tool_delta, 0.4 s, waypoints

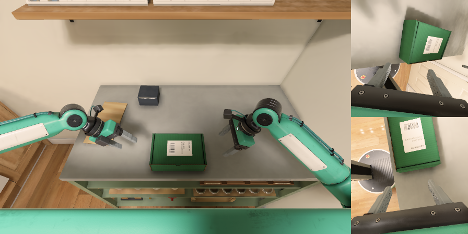R 192 554 305, -39 92 2, 1 -1 100, 80. L -195 556 308, 59 81 0, 81 -59 -1, 80. Base. Head 0 52. Camera 1593, 0 78 62, 100 0 0

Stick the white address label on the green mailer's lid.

R500502502500500499500 L502499502500500499500 B500500500 E497499
